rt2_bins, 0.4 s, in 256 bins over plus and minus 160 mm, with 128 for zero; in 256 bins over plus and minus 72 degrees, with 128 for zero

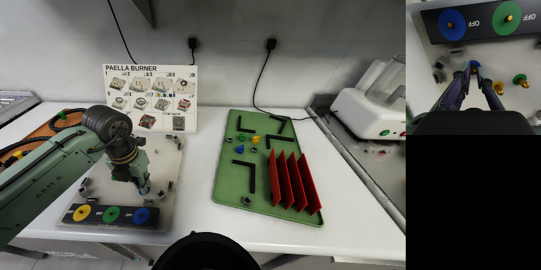R 468 210 48, 0 0 -100, 10 99 0, 14. Base. Head 3 43. Camera 239 5 487, 73 4 -68, 5 -100 0

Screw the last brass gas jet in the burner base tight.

0 128 128 128 128 128 128 204 128 128 128 128 128
